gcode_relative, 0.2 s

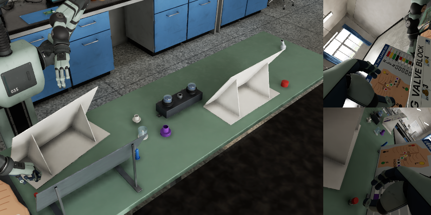R 539 -224 109, 1 3 -100, 42 91 3, 29, tips 12 18 104, 20 60 105, 5 60 105, -8 34 56. L 431 48 364, 26 -18 -95, -78 54 -31, 53, tips 13 -6 105, 20 -72 105, 5 -72 105, -8 -34 56. Base. Camera 1446 -469 1097, -53 57 -62, 73 68 0

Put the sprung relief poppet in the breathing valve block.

T1 G91 G1 X0.2 Y0.1 Z-18.4 A-1.3 B0.4 C1.7 S29.0
T2 G91 G1 X0.3 Y0.3 Z-0.1
